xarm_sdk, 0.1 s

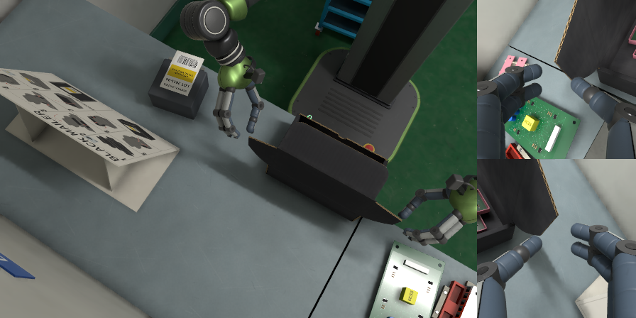R 610 -200 983, 66 50 -56, 75 -45 48, 31, tips 0 -25 145, 12 24 146, -12 23 146. L 609 197 983, 65 -50 -57, -76 -46 -47, 31, tips 0 25 145, 12 -24 147, -12 -23 146. Base. Camera 917 -32 1812, -28 -16 -95, -52 85 1
right.set_servo_cartesian([610.0, -199.5, 983.4, 139.5, -42.1, 88.8])
right.set_gripper_position(211)
right.move_thumb(0.0, -24.7, 145.1)
right.move_index(11.5, 23.9, 146.4)
right.move_middle(-11.5, 23.4, 146.3)
left.set_servo_cartesian([608.9, 196.7, 982.9, -140.5, -42.3, -87.8])
left.set_gripper_position(210)
left.move_thumb(0.0, 24.7, 145.2)
left.move_index(11.5, -23.9, 146.6)
left.move_middle(-11.5, -23.4, 146.0)
base.move(0.0, 0.0, 0.0)

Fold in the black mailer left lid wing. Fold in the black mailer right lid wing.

right.set_servo_cartesian([609.1, -199.6, 983.9, 139.5, -42.0, 88.8])
right.set_gripper_position(212)
right.move_thumb(0.0, -24.8, 145.0)
right.move_index(11.5, 23.5, 146.4)
right.move_middle(-11.5, 23.1, 146.3)
left.set_servo_cartesian([610.7, 197.0, 984.8, -139.6, -41.9, -89.1])
left.set_gripper_position(209)
left.move_thumb(0.0, 24.7, 145.1)
left.move_index(11.5, -23.2, 145.8)
left.move_middle(-11.5, -23.4, 145.9)
